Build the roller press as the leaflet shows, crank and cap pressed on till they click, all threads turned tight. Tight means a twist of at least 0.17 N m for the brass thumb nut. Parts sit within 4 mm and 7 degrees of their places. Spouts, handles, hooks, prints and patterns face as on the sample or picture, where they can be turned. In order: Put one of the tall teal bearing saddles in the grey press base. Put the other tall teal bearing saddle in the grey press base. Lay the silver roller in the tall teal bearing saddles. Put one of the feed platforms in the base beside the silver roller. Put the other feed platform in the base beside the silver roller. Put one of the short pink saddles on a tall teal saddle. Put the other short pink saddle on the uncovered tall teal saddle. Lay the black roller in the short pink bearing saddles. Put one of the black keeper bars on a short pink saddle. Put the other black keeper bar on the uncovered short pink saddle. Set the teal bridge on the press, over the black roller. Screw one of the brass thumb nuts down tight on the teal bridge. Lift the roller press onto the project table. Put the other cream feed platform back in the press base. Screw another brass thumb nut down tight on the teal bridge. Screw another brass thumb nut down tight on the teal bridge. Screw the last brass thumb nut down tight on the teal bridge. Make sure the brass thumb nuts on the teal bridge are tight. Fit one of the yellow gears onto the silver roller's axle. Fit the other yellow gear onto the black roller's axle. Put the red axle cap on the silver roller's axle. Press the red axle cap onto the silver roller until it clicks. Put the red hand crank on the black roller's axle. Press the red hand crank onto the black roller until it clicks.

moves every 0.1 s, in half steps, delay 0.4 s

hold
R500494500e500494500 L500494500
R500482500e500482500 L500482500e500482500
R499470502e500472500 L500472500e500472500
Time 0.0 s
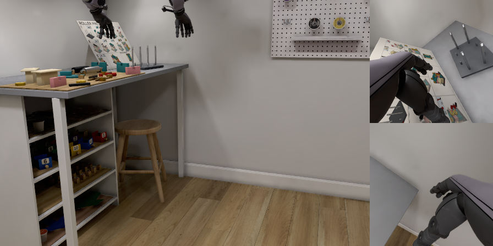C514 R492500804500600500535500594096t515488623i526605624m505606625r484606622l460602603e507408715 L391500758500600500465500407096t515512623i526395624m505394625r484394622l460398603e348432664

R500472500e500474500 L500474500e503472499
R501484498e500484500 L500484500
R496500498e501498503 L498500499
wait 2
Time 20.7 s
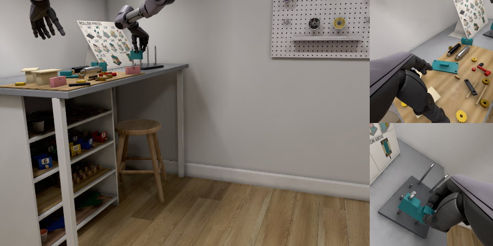C514 R434521761499600504555497584011t516533624i522559626m505559625r488543555l472540550e475454680 L376495604533591526566497425096t515512623i526395624m505394625r484394622l460398603e436423528

R500512500
hold
hold
hold
R500500500t501515496i499490497m500494498
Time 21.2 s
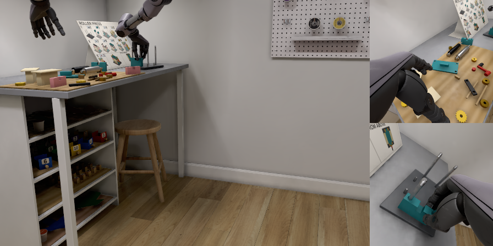C514 R434530761499600504555497583011t516533624i522559626m505559625r488543555l472540550e472454681 L376495604533591526566497425096t515512623i526395624m505394625r484394622l460398603e436423528

Rt500504499i500497499m500498499
Rt500499500i500501500m500501500
hold
Ri500501500m500501500
Rt500499500m500501500
Rt500497500i500503500m500503500
Rt500493500i501508500m500507500r500499503l500499503
Rt500491500i501510500m500509500r500498506l500499504
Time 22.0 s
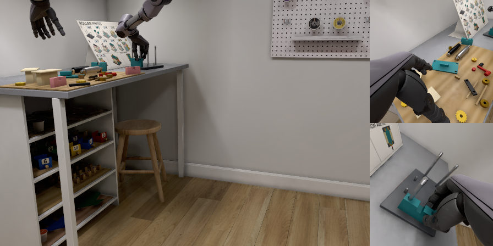C514 R434531761499600504555497583015t516531624i522561626m505561625r488543555l472540550e471454681 L376495604533591526566497425096t515512623i526395624m505394625r484394622l460398603e436423528

Rt500494500r500497507l500499504
Rr500499506l500499505
Ri500500499r500500505
Rl500499504
hold
hold
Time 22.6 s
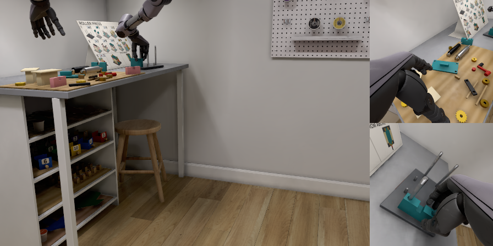C514 R434531761499600504555497583033t515523624i523571626m505570625r489540561l473539554e471454681 L376495604533591526566497425096t515512623i526395624m505394625r484394622l460398603e436423528

hold
R500490500
R500458500
R500426500
R500410500
R500414500
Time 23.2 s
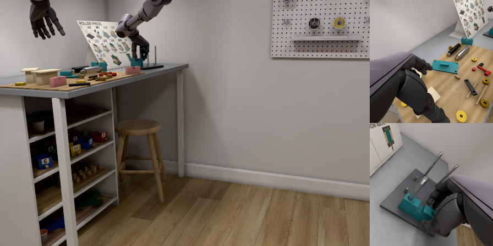C514 R434531761499600504555497583034t515522624i523571625m505571625r489540566l473538560e471454681 L376495604533591526566497425096t515512623i526395624m505394625r484394622l460398603e436423528

R500432500
R500456500
R500482500
R500496500
R500500500
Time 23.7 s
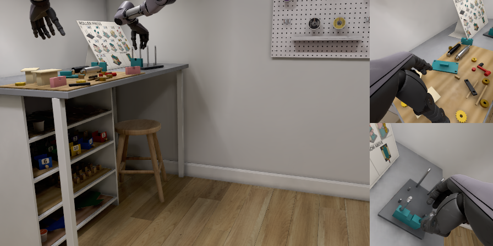C514 R434513761499600504555497583034t515522624i523571625m505571625r489540566l473538560e477453680 L376495604533591526566497425096t515512623i526395624m505394625r484394622l460398603e436423527

hold
B499501502
B496509512
B489522529
B482535546
B476543557
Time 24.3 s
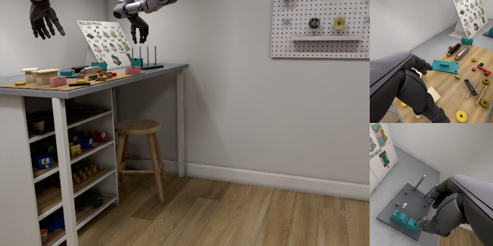C514 R434507761499600504555497584034t515522624i523571625m505571625r489540566l473538560e479453680 L376495604533591526566497425096t515512623i526395624m505394625r484394622l460398603e436423528

B474546562
B477542557
B482534546
B489522530
hold
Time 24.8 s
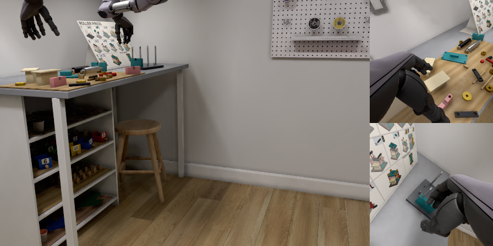C514 R412507742499600503542497591034t515522624i523571625m505571625r489540566l473538560e469453670 L377495578529591530577497436096t515512623i526395624m505394625r484394622l460398603e446423513

hold
hold
hold
hold
hold
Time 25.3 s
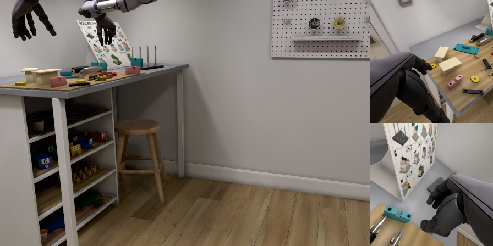C514 R396507723498600503531497595034t515522624i523571625m505571625r489540566l473538560e460453657 L381495556525591534584497446096t515512623i526395624m505394625r484394622l460398603e459423498

R488524507498490499500
R476548513496482498500
R472560515496480498500
R475558514496480498500
R482546509498484499500
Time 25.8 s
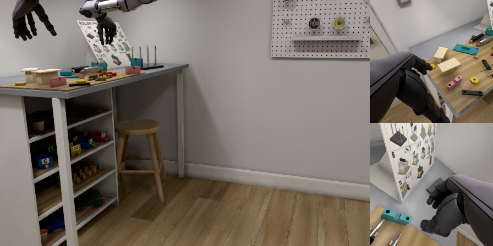C514 R396507724498600503531497595034t515522624i523571625m505571625r489540566l473538560e460453657 L381495557525591534584497445096t515512623i526395624m505394625r484394622l460398603e459423499

R489530504500492500500
R496516500
R497504501500498500500
hold
R502500501
